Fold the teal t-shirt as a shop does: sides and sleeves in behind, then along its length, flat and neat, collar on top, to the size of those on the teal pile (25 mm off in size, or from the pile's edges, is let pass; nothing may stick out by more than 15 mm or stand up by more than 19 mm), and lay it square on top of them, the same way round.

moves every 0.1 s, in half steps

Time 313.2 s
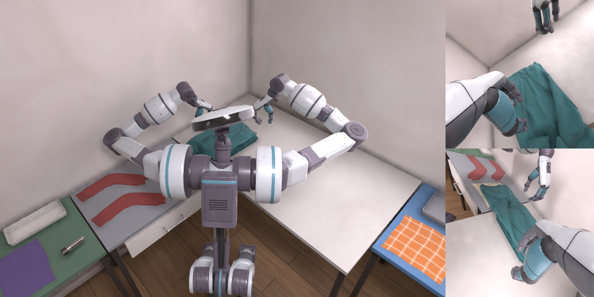C542 R546759597520598492408521533040t522527654i529588655m506589654e640735526 L460767609490599490426486434042t521473653i530411654m506411654e349750554

L562532509505500497500e534518529
L558534508505500497500
L554532505
L547528503503500497500
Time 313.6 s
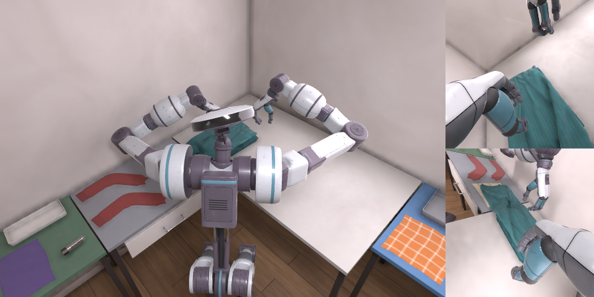C542 R546759597520598492408521533040t522527654i529588655m506589654e640735526 L472774610491599492426488433042t521473653i530411654m506411654e356754560

L538524503503500497500
L531520501503500497500
L522516501
L516512500
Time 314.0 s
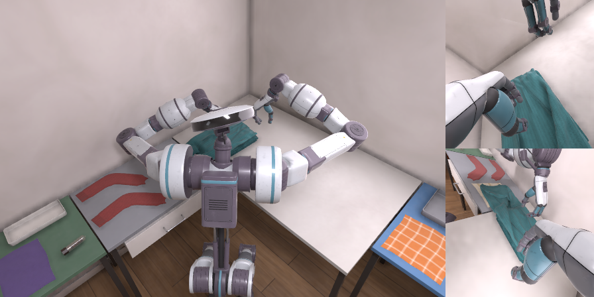C542 R546759597520598492408521533040t522527654i529588655m506589654e640735526 L479778611493600493426490433042t521473653i530411654m506411654e360757562

L508506500
hold
L500500500
hold
hold
